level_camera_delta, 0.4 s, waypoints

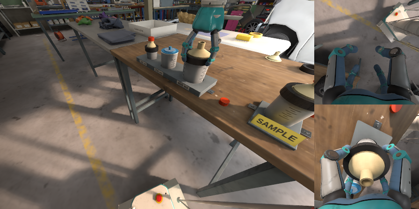R 143 144 372, 0 100 0, -94 0 -33, 91, tips 0 -52 123, 52 0 123, 0 52 123, -52 0 123. L -453 31 39, 0 100 0, 93 0 36, 58, tips 0 35 123, 35 0 123, 0 -36 123, -36 0 123. Base. Head -21 46. Camera 249, 0 72 69, 100 0 0

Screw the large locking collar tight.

R501508500500514501485t500519498i470500494m500470495r529500495 L500501501500500500501t500500500i500500500m500500500r500500500 B500500500
